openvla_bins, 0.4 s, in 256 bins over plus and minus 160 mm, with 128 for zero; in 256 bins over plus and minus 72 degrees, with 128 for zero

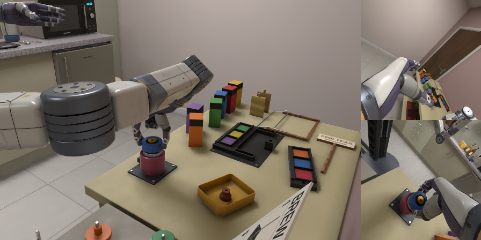R -76 59 775, -2 91 42, -94 -16 30, 51, tips 15 13 125, 24 79 125, 6 79 126, -10 40 66, -21 39 59. L -418 -336 913, 93 30 -20, -33 45 -83, 96, tips 15 12 123, 21 -106 124, 4 -106 125, -13 -107 122, -28 -104 102. Camera 471, 2 -91 -42

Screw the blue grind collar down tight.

128 128 129 127 188 155 91 129 136 126 128 122 127 128 122 126 128 128 126 129 129 125 128 128 128 128 128 128 255 128 128 128 128 128 128 128 128 128 128 128 128 128 128 128
